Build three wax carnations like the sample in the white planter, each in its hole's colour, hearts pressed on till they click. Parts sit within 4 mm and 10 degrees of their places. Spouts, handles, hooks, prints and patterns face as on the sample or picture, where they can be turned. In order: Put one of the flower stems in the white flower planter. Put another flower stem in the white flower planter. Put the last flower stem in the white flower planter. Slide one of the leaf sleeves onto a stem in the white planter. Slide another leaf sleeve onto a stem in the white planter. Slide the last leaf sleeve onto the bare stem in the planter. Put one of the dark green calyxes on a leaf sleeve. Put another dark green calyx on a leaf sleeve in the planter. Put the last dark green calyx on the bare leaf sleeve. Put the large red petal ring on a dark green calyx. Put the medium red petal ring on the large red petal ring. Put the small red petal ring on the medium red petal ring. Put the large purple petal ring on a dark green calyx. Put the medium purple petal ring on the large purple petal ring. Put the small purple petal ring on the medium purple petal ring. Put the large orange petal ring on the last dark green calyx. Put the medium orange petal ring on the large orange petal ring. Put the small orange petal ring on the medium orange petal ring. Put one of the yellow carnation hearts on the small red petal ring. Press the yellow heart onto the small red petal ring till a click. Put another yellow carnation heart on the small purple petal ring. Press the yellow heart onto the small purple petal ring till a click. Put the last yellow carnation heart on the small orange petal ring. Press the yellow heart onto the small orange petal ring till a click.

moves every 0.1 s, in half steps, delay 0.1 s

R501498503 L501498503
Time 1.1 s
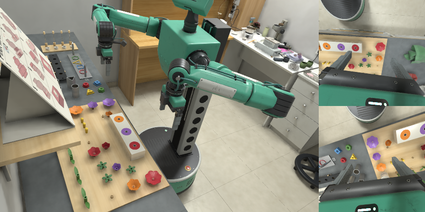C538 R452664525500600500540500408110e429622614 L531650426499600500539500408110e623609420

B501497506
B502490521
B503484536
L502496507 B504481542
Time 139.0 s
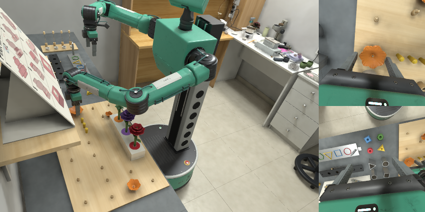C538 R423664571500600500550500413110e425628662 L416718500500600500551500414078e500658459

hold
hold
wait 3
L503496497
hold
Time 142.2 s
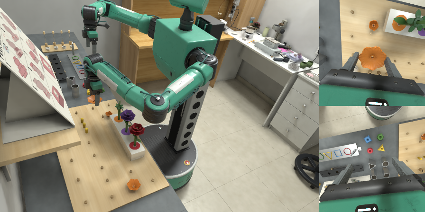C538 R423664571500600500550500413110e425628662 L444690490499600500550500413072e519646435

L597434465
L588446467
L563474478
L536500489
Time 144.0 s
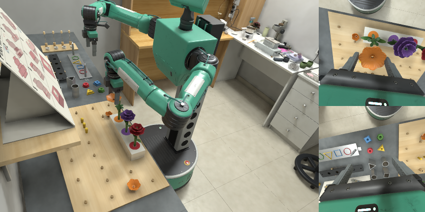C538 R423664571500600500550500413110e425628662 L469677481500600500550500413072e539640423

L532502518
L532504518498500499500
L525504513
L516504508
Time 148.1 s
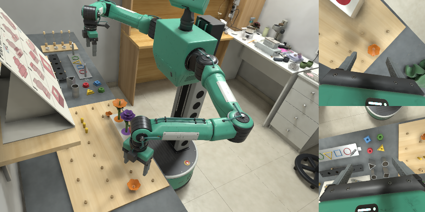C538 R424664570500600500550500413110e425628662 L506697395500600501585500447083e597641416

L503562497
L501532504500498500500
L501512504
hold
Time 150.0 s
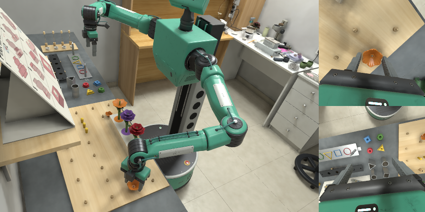C538 R424664570500600500550500413110e425628662 L505718392500600500587500450058e594647416

hold
hold
hold
L502496501
hold
L502498501
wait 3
L501498503500498500493
hold
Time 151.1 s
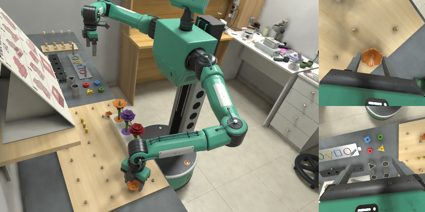C538 R424664570500600500550500413110e425628662 L506718392500600500587500450058e594647416

hold
hold
L501496503
L501494503
L501492503
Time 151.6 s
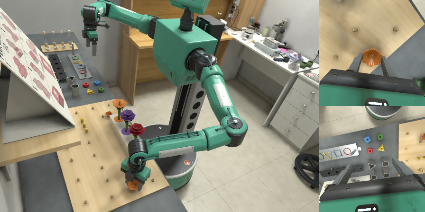C538 R424664570500600500550500413110e425628662 L506718392500600500587500451052e594647416

L499490502
L499490502
L501490503
L502488501
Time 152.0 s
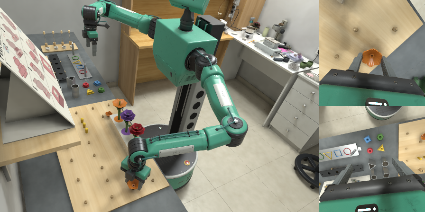C538 R424664570500600500550500413110e425628662 L505717392500600500587500451052e594646416

L502486501
L501480503
L501468503
L501444503
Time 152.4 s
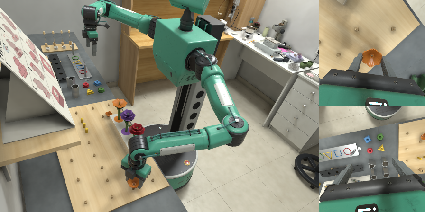C538 R424664570500600500550500413110e425628662 L506713392500600500587500451052e595646416

L499414502e501474498
L499390504
L500378506
L495380521
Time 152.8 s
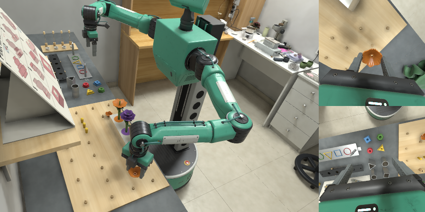C538 R424664570500600500550500413110e425628662 L505693392500600500587500451052e596641416

L485388548500502500500
L475414576
L466446601e462486495
L460474613e457490495
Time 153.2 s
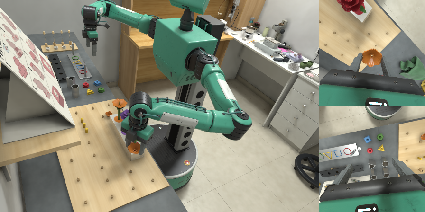C538 R424664570500600500550500413110e425628662 L501672405500600500587500450052e593636415

L458490619500500500500e453496496
L459500621
L459502621
L459502621
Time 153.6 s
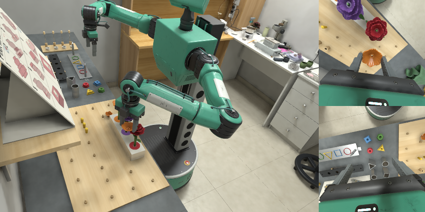C538 R424664570500600500550500413110e425628662 L492670431500600500587500450052e583635414

L459500621
L459500621e412496509
L460502619
L461504616
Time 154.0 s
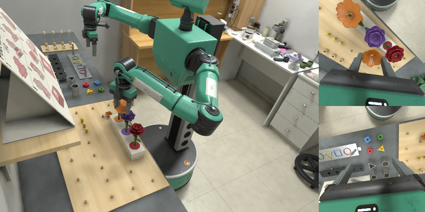C538 R424664571500600500550500413110e425628662 L483670454500600500587500450052e565635415

L466508609
L474512586
L483516553
L493514525
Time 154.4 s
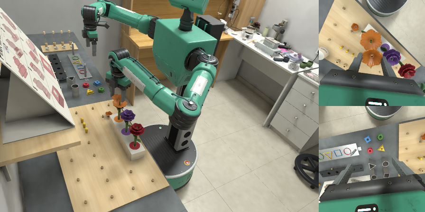C538 R423664571500600500550500413110e425628662 L474673479501600500587499450052e546636420

L501506509
hold
hold
hold
hold
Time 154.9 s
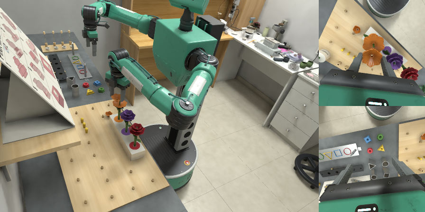C538 R424664571500600500550500413110e425628662 L474674481500600500587500450052e543637421

L503500499
L503500497
L503500497
hold
hold
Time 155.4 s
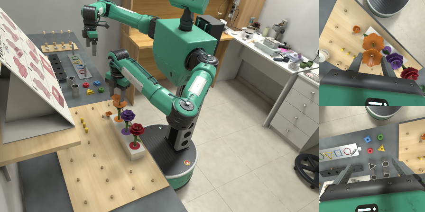C538 R423664571500600500550500413110e425628662 L474675480500600500587500450052e543637421

L509500510
L514502520
L514502520
L513502517501500498500
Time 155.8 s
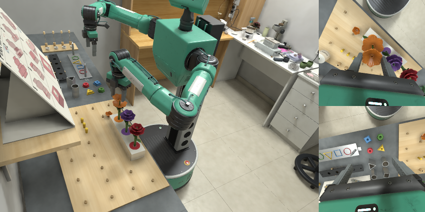C538 R423664571500600500550500413110e425628662 L475675482500600500587500450052e543637421

L511504512
L506506506
L503510503
L504514501
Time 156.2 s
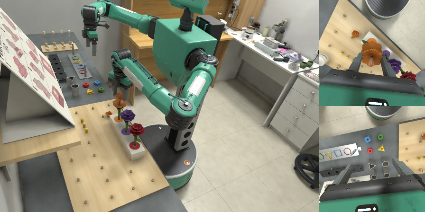C538 R423664571500600500550500413110e425628662 L477676485501600500586499450052e542638421

L502522501
L502526501e505510498
L502522501e505508498
L502514501e503508499
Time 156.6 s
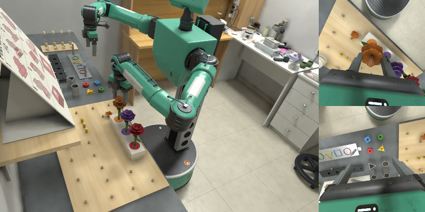C538 R423664571500600500550500413110e425628662 L477681485501600501587499450052e543640421

L504508501e500506500
hold
hold
hold
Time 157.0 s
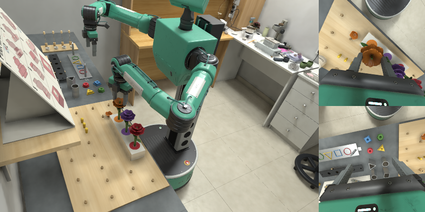C538 R423664571500600500550500413110e425628662 L477684485501600501587499450052e543641421

L502498501500500500511
hold
hold
hold
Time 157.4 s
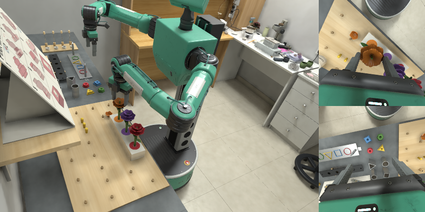C538 R423664571500600500550500413110e425627662 L477683485501600501587499450063e543641421

L502490501
L501476503502504501500
L489462513503514499500
L469450534501528496500
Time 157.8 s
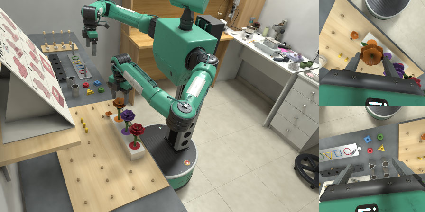C538 R423664571500600500550500413110e425627662 L477681485501600501586500449063e543640421

L450462557502544494500
L437492571505558493500e407488552
L444534563505566493500e424486547
L464570540505568493500e449510535
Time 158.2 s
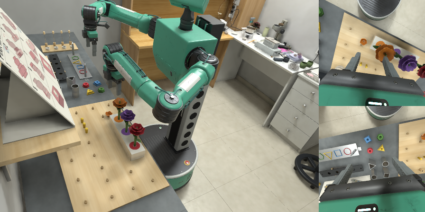C538 R423664571500600500550500413110e425628662 L466675496506600502565498424063e527636429

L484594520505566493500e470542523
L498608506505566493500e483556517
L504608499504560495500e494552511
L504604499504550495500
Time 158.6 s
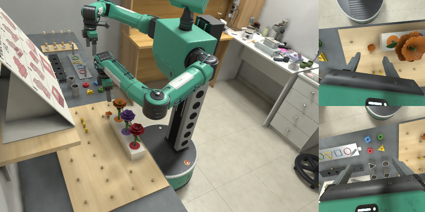C538 R423664571500600500550500413110e425628662 L461694502513599500519498402063e519642435

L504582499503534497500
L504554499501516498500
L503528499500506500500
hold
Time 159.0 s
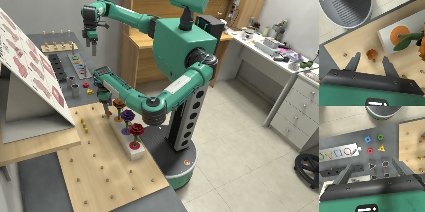C538 R423664571500600500550500413110e425628662 L461713502516599499492500400063e518652437

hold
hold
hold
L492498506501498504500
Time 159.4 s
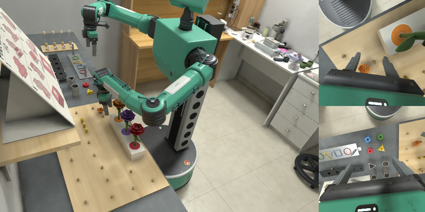C538 R423664571500600500550500413110e425628662 L461714502516599498491500400063e518652437

L479498512501496509500
L462500518500494517500
L448500522501492522500
L455500520502492518500
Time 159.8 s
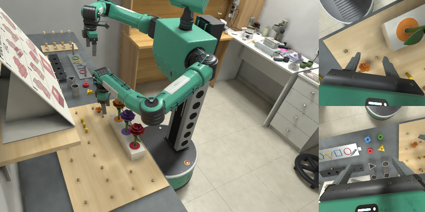C538 R423664571500600500550500413110e425628662 L456714504509600499494500400063e516653439

L472500513500496511500
L489498507
L499498502501500503500
L503498499
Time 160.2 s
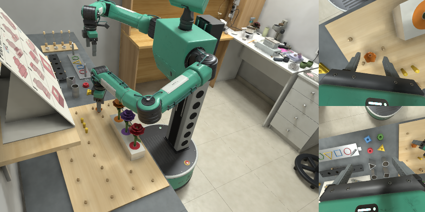C538 R423664571500600500550500413110e425628662 L448715508501600500497500400063e514654442

hold
L502500501500500500481
L492506504500502500500
L485514507500506500500
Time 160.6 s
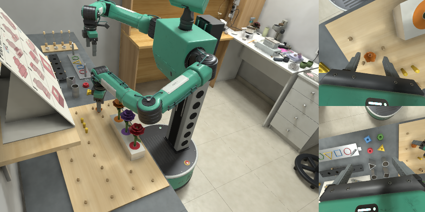C538 R423664571500600500550500413110e425628662 L448715507500600500497500400063e514654442

L490522505
L499524502
L502514501
hold
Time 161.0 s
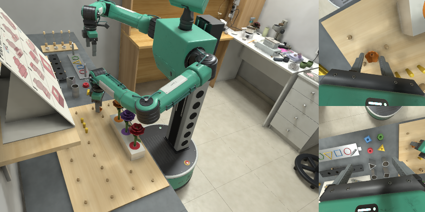C538 R423664571500600500550500413110e425628662 L446719509500600500495500400044e512656444

hold
L503498499500500500493
hold
hold
